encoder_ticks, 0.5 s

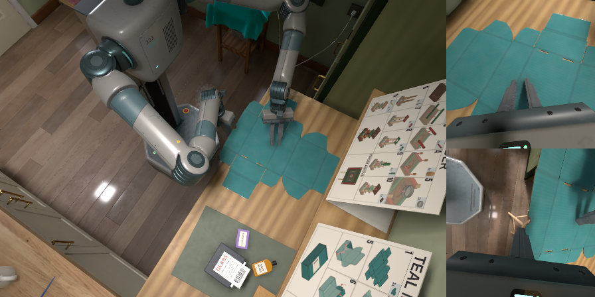R joints 81 18 -117 129 -134 82 28, 447 -43 907, 33 2 -94, 94 4 33, 0. L joints 84 28 -114 99 -118 36 32, 656 24 919, 31 -42 -85, -81 -58 -1, 23. Torso joints 826. Base. Camera 707 -497 2053, -20 30 -93, 85 52 -1
2970,2255,719,3521,521,2980,2370,0,3006,2368,756,3174,702,2462,2409,23,826,0,0,2048

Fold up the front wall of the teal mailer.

3005,2423,790,3526,490,2762,2292,0,3002,2361,745,3164,719,2465,2395,24,825,0,0,2048
